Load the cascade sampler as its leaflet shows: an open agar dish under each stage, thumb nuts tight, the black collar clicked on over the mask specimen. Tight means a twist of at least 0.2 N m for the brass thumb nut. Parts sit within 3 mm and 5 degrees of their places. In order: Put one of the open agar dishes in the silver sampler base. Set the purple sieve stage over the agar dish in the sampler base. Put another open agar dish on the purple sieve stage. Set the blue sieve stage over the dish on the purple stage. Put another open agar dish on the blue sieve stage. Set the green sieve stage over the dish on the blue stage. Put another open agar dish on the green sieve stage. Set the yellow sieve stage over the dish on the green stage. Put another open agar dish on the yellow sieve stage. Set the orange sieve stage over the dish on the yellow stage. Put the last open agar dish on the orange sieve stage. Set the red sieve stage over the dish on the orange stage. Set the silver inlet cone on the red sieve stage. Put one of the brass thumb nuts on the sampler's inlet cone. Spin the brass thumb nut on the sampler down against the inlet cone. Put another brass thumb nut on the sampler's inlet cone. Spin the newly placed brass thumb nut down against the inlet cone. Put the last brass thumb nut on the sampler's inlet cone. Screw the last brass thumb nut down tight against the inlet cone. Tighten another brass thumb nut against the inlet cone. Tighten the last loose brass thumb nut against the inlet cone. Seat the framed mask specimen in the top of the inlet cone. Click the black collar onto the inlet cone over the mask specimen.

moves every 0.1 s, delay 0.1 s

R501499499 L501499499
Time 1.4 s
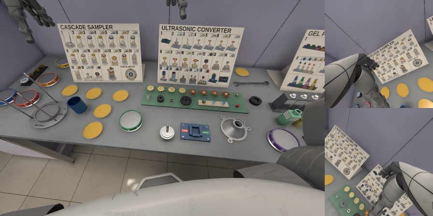C554 R510528357500600500485500599104t509490633i525612635m507613635r489613631e597503322 L405542354500600500515500401104t509510633i525388635m506387635r489387631e356535271

hold
R500501497499500502500
R499503493496501505500
R499504490494502509500e508506499
R498505486491503512500e512507497
R497505481488504515500e515510496
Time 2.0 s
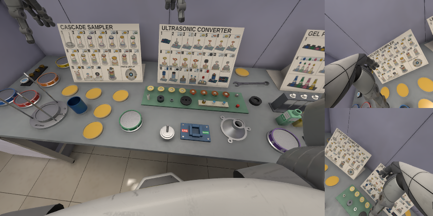C554 R509530354491599494487505599104t509490633i525612635m507613635r489613631e599505322 L405542354500600500515500401104t509510633i525388635m506387635r489387631e356535271

R496503478484505519500e518513495
R496500475481507522500e522516494
R496497471477509524500e524517492
R496492468473512526500e526517489
R498485468469515528500e528518486
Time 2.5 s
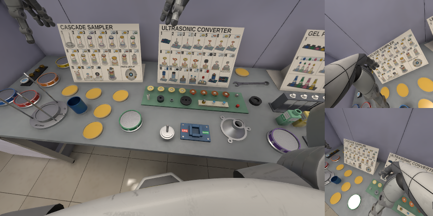C554 R504530340453582467492534594104t509490633i525612635m506613635r489613631e609510318 L405542354500600500515500401104t509510633i525388635m506387635r489387631e356535271

R500477470464517529500e529519483
R503469474459519530500e530519480
R506462480455521530500e530518477
R511457488450523529500e530516474
R517455497445525528500e530513469
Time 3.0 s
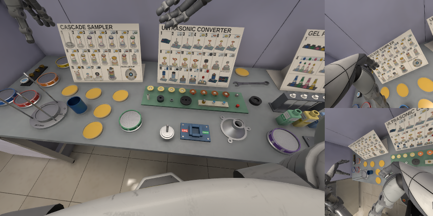C554 R503514327413522455489579560104t509490633i525612635m506613635r489613631e625518308 L405542354500600500515500401104t509510633i525388635m506387635r489387631e356535271

R523455509441526528500
R529459521437527528500
R534468532434527527500
R539480540432526527500
R544494544431526527500
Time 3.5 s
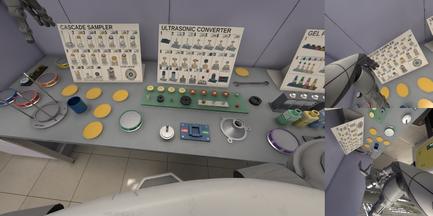C554 R518489339416455530447577465104t509490633i525612635m506613635r489613631e639523289 L405542354500600500515500401104t509510633i525388635m506387635r489387631e355535271

R548508546430527527500
R549521544432528527500
R549532539436529527500
R548540532441530525500
R546544522448531521500
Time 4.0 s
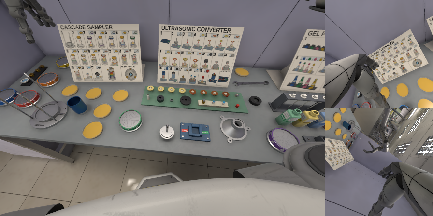C554 R542498363458501591410490458104t509490633i525612635m506613635r489613631e645518268 L404542354500600500515500401104t509510633i525388635m506387635r489387631e355535272

R543545512455531515500
R540547502461529509500e498487481
R534547490465525503500
R529545481468521498500
R525544473470516495500
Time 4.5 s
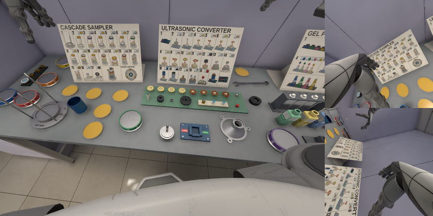C554 R566525368496565576414459531104t509490633i525612635m506613635r489613631e645510254 L405542354500600500515500401104t509510633i525388635m506387635r489387631e356535272

R520540468472511493500
R516536465473507493500
R511532465475504495500e502504503
R508527469477502498500e503507506
R504521475479500501500e503508510
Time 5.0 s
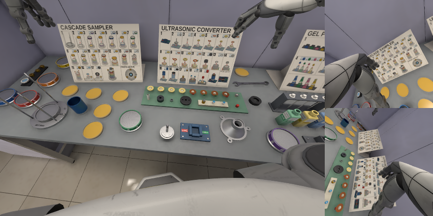C554 R577549349515594530421493560104t509490633i525612635m506613635r489613631e644507250 L405542354500600500515500401104t509510633i525388635m506387635r489387631e356535272

R500517482482499504500e503510513
R497513490485498507500e504511515
R495509496489498508500e503510516
R495505499492498507500e502508514
R496503500494499505500e501506512
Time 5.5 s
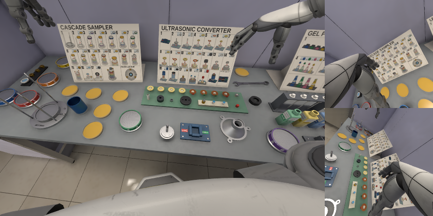C554 R576557342505600504419501559104t509490633i525612635m506613635r489613631e645511254 L405542354500600500515500401104t509510633i525388635m506387635r489387631e355535272

R497501500496499503500e501504509
R499500499499500502500
hold
R500499498500500500500
hold
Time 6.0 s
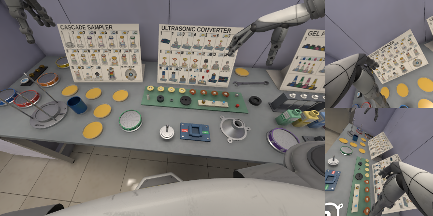C554 R575558342500600500419500558104t509490633i525612635m506613635r489613631e645512256 L405542354500600500515500401104t509510633i525388635m506387635r489387631e356535272

hold
Lt500502500i500498499m500499500
Lt499509497i500488495m500493497r500497499
Lt498519490i500479487m500484490r500492495
Lt497524485i500475480m500476483r500482488
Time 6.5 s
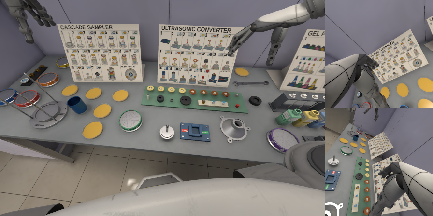C554 R575558342500600500419500558104t509490633i525612635m506613635r489613631e645512256 L405542354500600500515500401104t508515631i525380632m507383634r489385631e356535272

R500500499 Lt498519486i500482482m500478482r500475481
Lt499511491m500489489r500483486
Lm500494493
Lt500502498r500495495
hold
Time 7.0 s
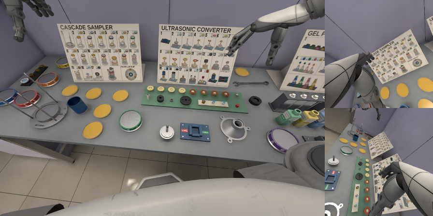C554 R575558342500600500419500558104t509490633i525612635m506613635r489613631e645512256 L405542354500600500515500401104t506539615i525358612m507360614r489361612e356535272

Rt500499500i500503499
Rt499491497i500512495m500507497r500503499
Rt498481490i500522486m500517489r500510494
Rt497476486i500524481m500524483r500518488
Rt498479485i500517484m500522481r500525481
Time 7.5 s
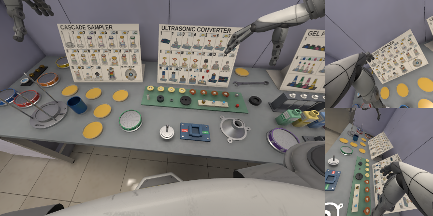C554 R575558342500600500419500558104t507477628i525628627m507624628r489620628e645512256 L405542354500600500515500401104t506539615i525358612m507358612r489357609e356535272

Ri500510489r500517486
hold
Rm500502498r500505495
Ri500499501m500500501r500501499 Lr500501500
R505502494500498500500t500501500i500495504m500496504r500495505 L502505497500503500500t500498502i500503504m500504504r500504504
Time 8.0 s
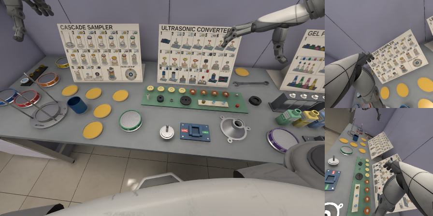C554 R575558342500600500419500558104t506461615i525642612m507642612r488642610e645512256 L405542354500600500515500401104t506539615i525358612m507358612r489357609e356535272

R513507488500494500500t501505503i500492507m500493507r500490509 L505514494500508500500t501494504i500507507m500507507r500507507
R523514479500489500500t501508507i500490509m500490509r500488510e500494477 L507522491501513500500t501492508i500510509m500510509r500510509
R532519471500485500500t501511509i500489509m500489509r500489509e499494471 L509528489501516500500t501488509i500511509m500511509r500511509
R537522466500483500500t501512508i500489509m500489509r500489508 L510531488500517500500t501489508i500511509m500511509r500511509
R539524466500482500500t501511505i500489508m500489508r500490507 L511532489500518499500t501488505i500511508m500511508r500511508
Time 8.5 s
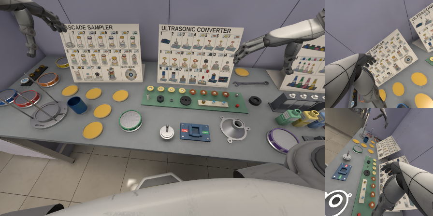C554 R586565332500600500410500543104t507471623i525629624m507630624r489628623e644509246 L408552351499600501495500400104t507529624i525370623m507370623r489370620e353540267

R539524466499481499500t501509504i500491507r500494503 L510532490500518499500t501492504i500511508m500511508r500511508
R539524466499481499500i500496503m500495503r500496502 L510533489500517499500t501495502i500511507m500511507r500511507
R539524466499482499500t500503501i500497502m500496503 L510532489500517500500t500497500i500511506m500511505r500510505
R539524466499482499500t500498499i500498501m500499500 L510531489500518500500t500497501i500506503m500505503r500505502
R539525466499482499500t499506502i500491503m500495501 L510532489500518499500t501494503i500504501m500504501r500504501
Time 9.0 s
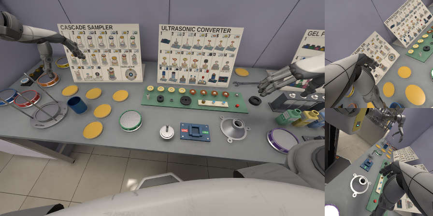C554 R606579314499600501401499510104t508482629i525619631m507619632r489619628e642506233 L414570346499600501463500407104t508517629i525386634m507387635r489387631e349549260

R539526466499481499500t500496498i500499500m500499500 L511533489500518499500t501494504i500502501
R536529468499481499500t500499499m500500501 L511532489500517499500
R533535471499481498500t500501500i500503499m500502500 L510532489500517500500t501496502
R527543477499482498500t500519505i500492503m500496501 L510532489500518500500t500496501i500503501m500501500
R519549484499482499500t500502501i500501500m500499500 L510532489500518499500t500491502i500506502m500503501
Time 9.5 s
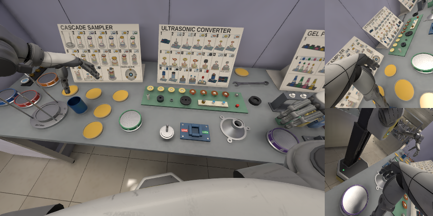C554 R625595298499600501403500477104t508484629i525617632m507618632r489618628e642507230 L419588340500600501435501424104t509510633i525389635m507389635r489389632e348557255

R511545491499486499500t499504501i500498500m500498500 L510532490500517499500t500499500i500501500m500501500
R505535495499491498500t499492498i500505498m500502500 L509532491500517500500i500497499m500499500
R501520497m500502500 L507533492500518500500i500496499
R499507498500499499500 L505534493500518499500
L503531495500514499500
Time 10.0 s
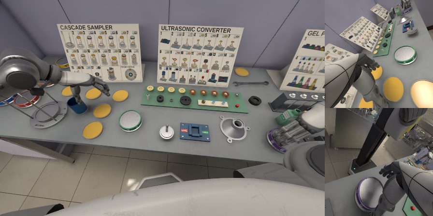C554 R629614294500600500408500460104t508485630i525617632m507618633r489618628e645511241 L424605336501600501413501450102t509508633i525389635m507390635r489389632e349567255

L500526497500508500500
L500516499
L500506499
hold
hold
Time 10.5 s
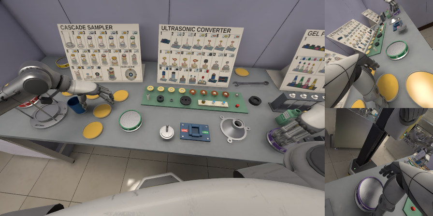C554 R629614294500600500408500460104t508484630i525617632m507618633r489618628e645511241 L425615335502600500408502460102t509508633i525390636m507390635r489389632e351573255

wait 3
L499499499
hold
L499499498
hold
hold
L500507499
L500516499
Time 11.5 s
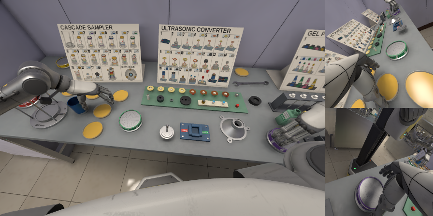C554 R629614294500600500408500460104t508484630i525617632m507618633r489618628e645511241 L425615335501600501409502460102t509508633i525390636m507389635r489389632e351573255

L500521498
L500521497
L500517497
L500512498
L500509499
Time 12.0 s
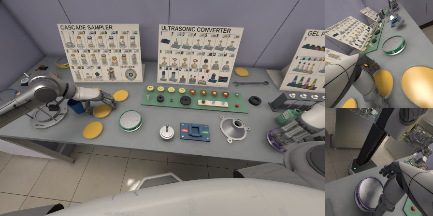C554 R629614294500600500408500460104t508484630i525617632m507618633r489618628e645511241 L425625334502600500409502460102t509508633i525390636m507389635r489389632e352578254

L499508498
L499508498
R499499500 L499508499m500499501
hold
hold
Lt500498501
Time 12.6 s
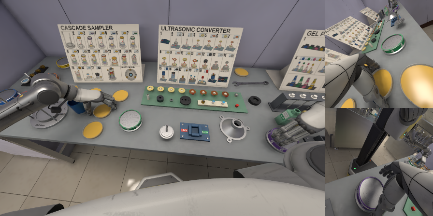C554 R629614295500600500408500460104t508484630i525617632m507618633r489618628e645511242 L425626335502600502409502459103t509509633i525390636m507390634r489389632e352579254

Lm500498502
R498498500
hold
L499508498498501501500t500498500m499497501
hold
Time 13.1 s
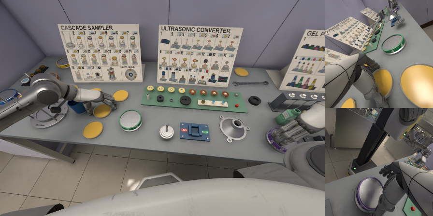C554 R629614295500600500408500460104t508484630i525617632m507618632r489618628e645511242 L425626335502600502409503459103t509509633i525390636m507390635r489389632e352579254

hold
R499503497 L499501499t501496501m500501501r500501500
R499508494 L499495499t501493501i500503500m500505500r500505500
R499514495 L500494499t501491501i500507500m500509500r500508500
R499517496 Lt502490500i500509499m500511499r500510500
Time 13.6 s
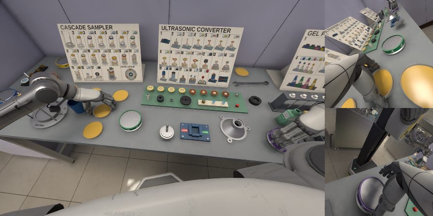C554 R629616293500600500408500460104t508484630i525617632m507618632r489618628e645511241 L425625334502600501408502460095t510504634i525392636m506393635r489392632e352578253

R500516498 Lt501497500i500509500m500505500r500504500
R500510499 Lt501497500i500503500m500505500r500504500
R499505499 L499499499t500501500i500504500m501500500r500504500
Lt500491500i500504500m500501500r500506500
Lt501483500i500508500m500503500
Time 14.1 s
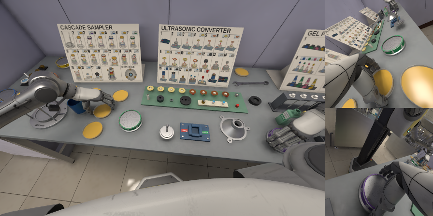C554 R629622293500600500408500460104t508484630i525617632m507618632r489618628e646512245 L425624334501600500408501460083t510500634i525402635m506400635r489402631e352577254

Lt501476500i499510501m500506500
Lt501479500i499511501m500507500
Lt501479499i499514500m500509499r500503500
Lt501479499
Lt501479499
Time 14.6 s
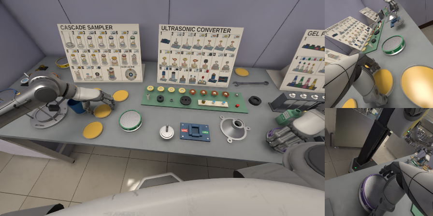C554 R629622293500600500408500460104t508484630i525617632m507618632r489618628e646512245 L425624334501600500408501460079t511496634i525402636m506400635r489405631e352577254

Lt501478499i499512500m500508500
R500500499 Lt501478499
Lt501478499
Lt501478500
Lt501478500
Lt501478500
Rt500504502i500497502m500496502r500498502 Lt501478499
Rt501507504i500494504m500493503r500494503 Lt501478499
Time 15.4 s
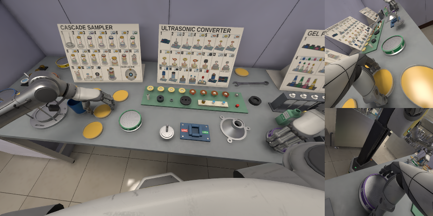C554 R629623293500600500408500460104t508484630i525617632m507618633r489618628e646513245 L425624334501600500408501460079t511497634i525402635m506401635r489406631e352577254

Rt501510503i500491503m500490502r500491503 Lt500478499
Rt502511502i500489502m500489501r500489501 Lt500478499
Rt500503501i500499500m500502500r500495500 Lt500478499
R500499499t500514503i499496501m500502500 Lt500478499
Rt500528504i499490502m500498500 Lt500478499
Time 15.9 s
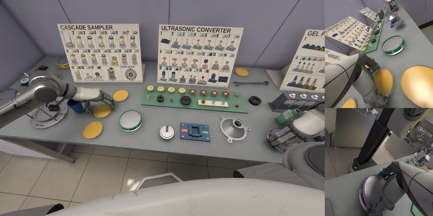C554 R629622293500600500408500460102t509490632i525609636m507607635r489607631e646513245 L425624334501600500408501460079t511497634i525402635m506400635r489406631e352577254

Rt501535504i499487503m500493501 Lt500478499
Rt500532503i499486503 Lt500478499
Rt501534503i499482503m500492501r500497500 Lt500478499
Rt500533502i498481502 Lt500478499
Rt500532502m500490500 Lt500478499i498513500
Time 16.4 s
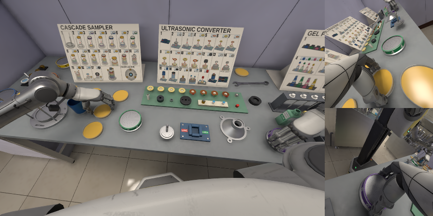C554 R629622293500600500408500460098t509495634i526609636m507609636r489607631e646512245 L425624334501600500408501460079t511497634i525402635m506400635r489406631e352577254

Rt500532502 Lt500478499
R499494499t500532502 L500494499t500478499
R500482499t500532502i498483503 L500484499t500478499r500502500
R499467499t500531502r500495501 L499470499t500478499
R498452500500503500500t499531502m500489501 L499457499500500501500t500478499m501508499
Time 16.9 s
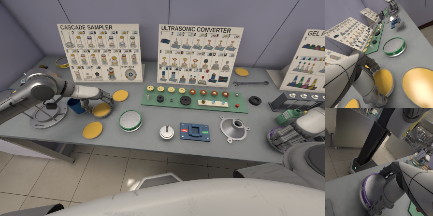C554 R629617293500600500408500460097t509495634i526608636m506609635r489605631e645511243 L425620334501600500408501460079t511497634i525402635m506401635r489406632e351576254

R493446504500506500500t499531502e494492472 L499456499t500478499
R486447509500509501500t499531502 L500466499t500477500m501507500
R477455517500510501500t499531502 L500479499499500500500t500477499i499512500
R468464525500510500500t499531502 Lt500478499
R461476530500509500500t499531502 L499498500t500478499
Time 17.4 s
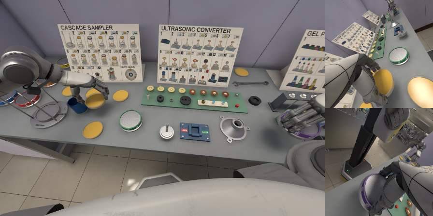C554 R621592299500600500404501472097t509495634i525608636m506609636r488604631e642507231 L425603334500600500408500460079t511497634i525402635m507400635r489406631e350566257

R457485533500509501500t499531502r501496500 Lt499478499
R456492534500510501500t499531502 Lt499478499
R455495534500510501500t498531502 Lt499478499
R455495534501510501500t498531502r501497500 Lt499478499
R454495534501510501500t498531502 Lt499478499
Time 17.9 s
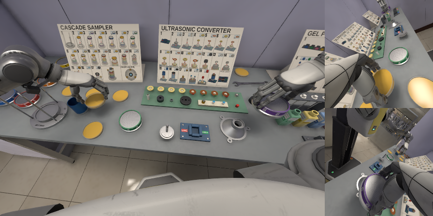C554 R602586315501600499401501488097t509495634i526608636m506609636r489604631e645510242 L425603334500600500408500460079t511497634i525402635m507400635r489406631e350566257

R454495534501510501500t498531502 Lt499478499
R454496534501510501500t498531502 Lt499478499
R454496535502509501500t498531502r500497501 Lt499478499
R455495535502509501500t498531502 Lt499478499
R454495535502510501500t498531502 Lt499478499
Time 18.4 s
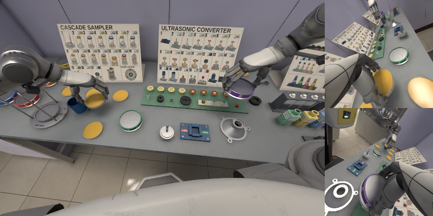C554 R578584333501600499400501505097t509495634i526608636m506609636r489604631e646516262 L425603334500600500408500460079t511497634i525402635m507400635r489406631e350566257

R454495535502510501500t498531502r501496500 Lt499478499
R455495534501510501500t497531502 Lt499478499
R455495534501510501500t497531502e482513548 Lt499478499
R454495534502510501500t497531502e478511548 Lt499478499
R454495534502509501500t497531502e475511547 Lt499478499
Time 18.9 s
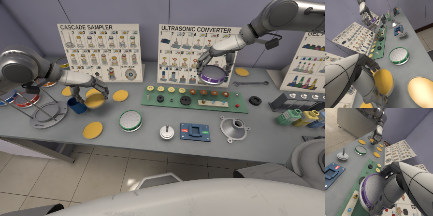C554 R552582354501600499403501525097t509495634i526608636m506608636r489604631e640525287 L425603334500600500408500460079t511497634i525402635m507400635r489406631e350566257

R460496530502508501500t497531502e475509541 Lt499478499m500508499
R469497523502506500500t497531502 Lt499478499
R481497513501504500500t497531502 Lt499478499
R492498505t497531502m501490501 Lt499478499r501502500
Rt497531502 Lt499478500
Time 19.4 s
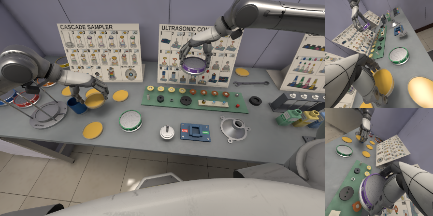C554 R537581366501600499407501536097t509495634i526608636m507608636r489604631e630528305 L425603334500600500408500460079t511497634i525402635m507401635r489406631e350566256

Rt497531502 Lt499478500
Rt497531502m500490500 Lt499478500
Rt497531502 Lt499477499
Rt497531502 Lt499477499
R500496499t497531501 L500496499t499477499r500502500
R500490499t497531502e499492501 L500490499t499477499e500491502
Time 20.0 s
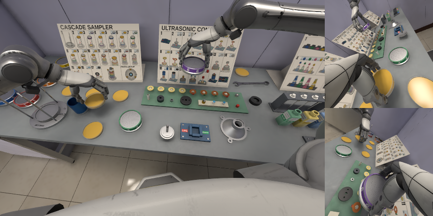C554 R536581367500600500407501536097t509495634i526608636m507608636r489604631e630528305 L425603334500600500408500460079t511497634i525402635m507401635r489406631e350566256

R500483499t497530502e499486501 L500483499t499477499e500485502
R500477498t496530502e499483501 L501478498t499477499e501482502
R501477498t496531502e499482501 L501477498t499477499e501482502
R500478499t496531502e499482502 L500478499t499477499e501482502
R500480499t496531502e499482502 L500480499t499477499e501482502
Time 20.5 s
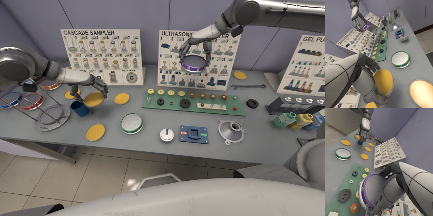C554 R536579367500600500407500536097t509495634i526608636m507608636r489604631e630529305 L425600334500600500408500460079t511497634i525402635m507401635r489406631e350565257

R500480499t496531502e499481502 L500481499t499477499e501482502
R500478499t496531502e499480501 L500479499t499477499m501507500e501481502
R500479499t496531502e499481502 L500480499t499477499e501482502
R500479499t496531502e499481502 L500479499t499477499e501481502
R500478499t496531502i497483503e499480502 L501478499t499478499e501480502
